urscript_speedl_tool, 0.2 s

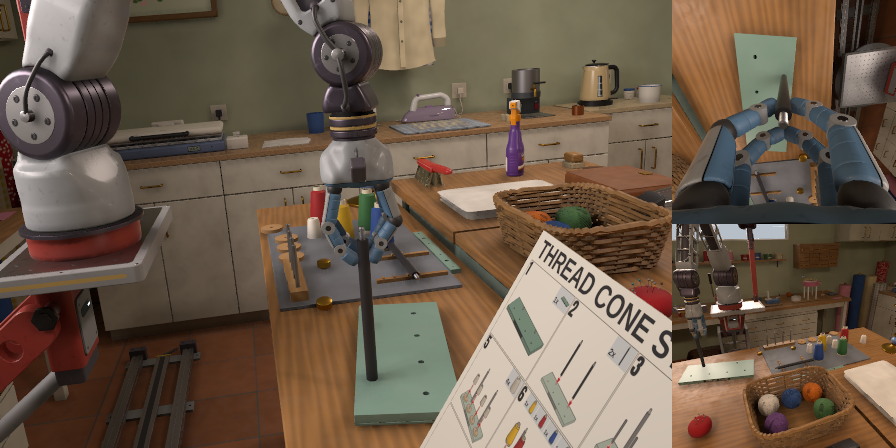R 14 259 786, 0 100 0, -100 0 -3, 9, tips 19 -13 146, 18 13 146, -18 5 144, -18 -6 143. Base. Camera 458, -2 27 96, 100 8 0

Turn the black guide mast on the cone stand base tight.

speedl(in_tool([-0.001, -0.001, -0.004, 0.00, -0.04, 0.13]), a=5)
rq_move(255)
set_thumb([0.000, 0.000, 0.000])
set_index([0.000, 0.000, 0.000])
set_middle([0.000, 0.000, 0.000])
set_ring([0.000, 0.000, 0.000])
set_base([0.000, 0.000, 0.00])
